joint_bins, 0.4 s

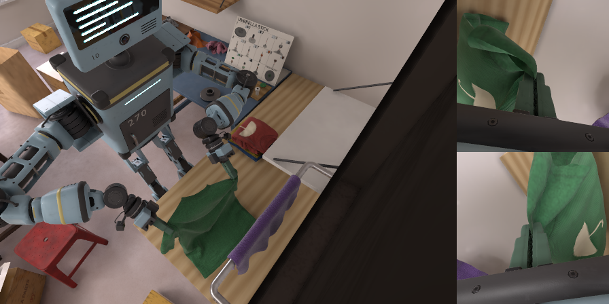R joints 120 71 -120 130 -145 46 10, 497 -281 1019, 73 19 -65, -67 34 -66, 3. L joints 88 23 -83 112 -152 82 -3, 535 18 1017, 74 -16 -65, 67 7 74, 2. Torso joints 481. Base. Camera 853 -355 1854, -39 43 -81, 78 63 -4

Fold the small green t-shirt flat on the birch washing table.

108 134 123 140 110 129 137 12 113 136 121 146 124 129 136 0 128 128 128 128
